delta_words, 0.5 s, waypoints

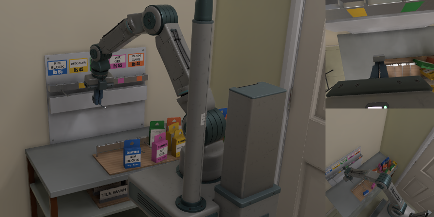R -251 591 1669, -10 98 17, 87 0 50, 3. Base. Camera 818, 1 34 94, 100 -3 0

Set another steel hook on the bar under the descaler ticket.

R left 64 up 73 away 56 tipaway 0 close 3 B500500500
